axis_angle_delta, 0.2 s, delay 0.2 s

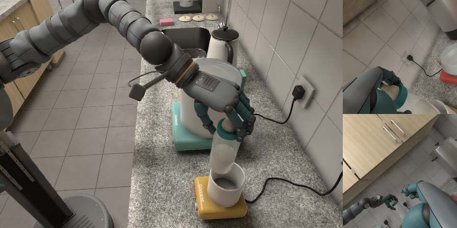R 383 5 354, -1 100 2, 95 1 30, 96, tips 15 -12 123, 21 106 124, 4 106 125, -13 107 122, -28 104 102. L 618 366 292, 32 17 -93, -94 -10 -34, 48, tips 16 -15 124, 21 -77 125, 4 -79 126, -12 -72 122, -28 -73 110. Camera 753 59 647, -50 53 -69, 74 67 -3

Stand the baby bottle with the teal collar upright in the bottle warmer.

right position: -0.1 0.0 0.0; rotation: 0.38 -0.77 0.51 0.1
left position: 1.9 0.6 -0.4; rotation: -0.12 -0.99 -0.01 0.7; gripper: 3.3; thumb: 0.1 -2.0 -0.4; index: -0.1 1.2 -0.2; middle: 0.0 0.8 -0.2; ring: 0.0 0.0 0.0; little: 0.0 0.0 0.0
